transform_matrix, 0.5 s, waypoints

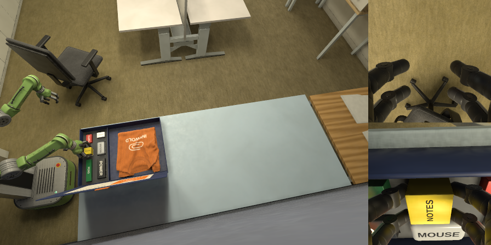R 648 13 51, 24 0 -97, -1 100 0, 45, tips 18 -30 146, 18 31 146, -18 30 146, -18 -30 146. L 370 477 65, 0 0 -100, -100 -2 0, 47, tips 18 32 147, 18 -32 147, -18 -32 146, -18 31 146. Base. Camera 1227 -516 1459, 9 41 -91, 98 -17 2
right matrix: -0.970 -0.008 0.242 0.648 -0.008 1.000 0.001 0.013 -0.242 -0.001 -0.970 0.051; gripper: 0.045; thumb: 0.018 -0.030 0.146; index: 0.018 0.031 0.146; middle: -0.018 0.030 0.146; ring: -0.018 -0.030 0.146
left matrix: 0.015 -1.000 -0.001 0.370 -1.000 -0.015 0.001 0.477 -0.001 0.001 -1.000 0.065; gripper: 0.047; thumb: 0.018 0.032 0.147; index: 0.018 -0.032 0.147; middle: -0.018 -0.032 0.146; ring: -0.018 0.031 0.146
base: 0.000 0.000 0.000

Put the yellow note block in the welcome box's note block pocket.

right matrix: -0.970 -0.008 0.243 0.648 -0.008 1.000 0.000 0.013 -0.243 -0.002 -0.970 0.043; gripper: 0.030; thumb: 0.018 -0.018 0.144; index: 0.018 0.014 0.142; middle: -0.018 0.014 0.143; ring: -0.018 -0.013 0.142
left matrix: 0.015 -1.000 -0.001 0.370 -1.000 -0.015 0.002 0.477 -0.002 0.001 -1.000 0.065; thumb: 0.018 0.031 0.146; index: 0.018 -0.032 0.146; ring: -0.018 0.032 0.146
